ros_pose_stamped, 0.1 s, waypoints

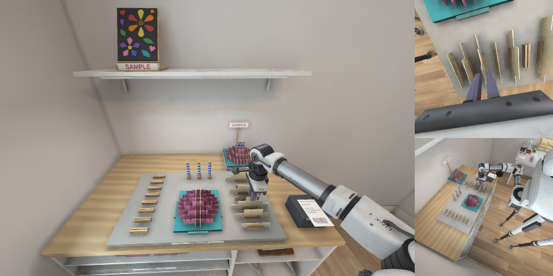R 655 -213 104, 0 0 -100, 100 0 0, 12. Base. Camera 261 -3 620, 87 -3 -49, -4 -100 0
pose: {position: {x: 0.6551, y: -0.2129, z: 0.1044}, orientation: {x: -0.708, y: -0.707, z: 0.002, w: 0.001}}
gripper: {position: 0.0124}
base: {forward: 0.0000, left: 0.0000, turn_left: 0.000}

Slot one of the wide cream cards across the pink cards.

pose: {position: {x: 0.6551, y: -0.2130, z: 0.1049}, orientation: {x: -0.708, y: -0.707, z: 0.002, w: 0.001}}
gripper: {position: 0.0004}
base: {forward: 0.0005, left: -0.0003, turn_left: 0.000}
